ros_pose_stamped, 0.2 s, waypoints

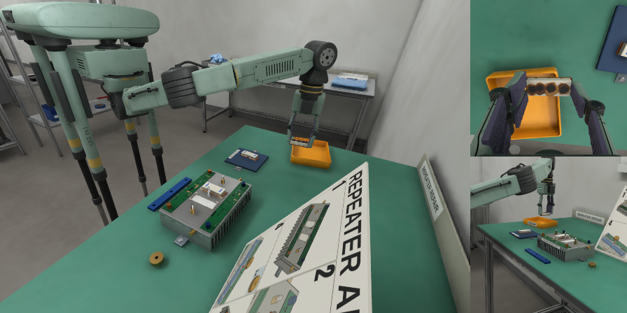R 782 270 99, -1 0 -100, -94 -33 1, 55. Base. Camera 1020 -356 410, -54 66 -52, 76 64 3
pose: {position: {x: 0.7818, y: 0.2699, z: 0.0993}, orientation: {x: 0.815, y: -0.580, z: -0.004, w: 0.002}}
gripper: {position: 0.0549}
base: {forward: 0.0000, left: 0.0000, turn_left: 0.000}

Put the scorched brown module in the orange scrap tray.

pose: {position: {x: 0.7904, y: 0.3218, z: 0.0840}, orientation: {x: 0.820, y: -0.573, z: 0.000, w: -0.001}}
gripper: {position: 0.0456}
base: {forward: 0.0000, left: -0.0001, turn_left: 0.000}
